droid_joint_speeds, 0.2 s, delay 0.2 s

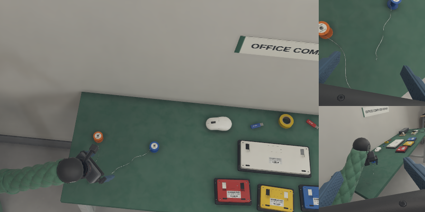R joints 15 18 -10 142 -131 63 -6, 618 -81 1084, 66 75 -7, 75 -66 2, 110. L joints 31 -12 4 103 -40 -105 34, 841 268 872, 33 44 -84, 80 -60 0, 110. Torso joints 631. Camera 1096 -174 2383, -6 44 -89, 97 23 5

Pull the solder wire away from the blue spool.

[0.00, 0.00, 0.00, 0.00, 0.00, 0.00, 0.00, 0.00, 0.00, 0.00, 0.00, 0.01, -0.01, -0.01, -0.01, 0.00, 0.000]
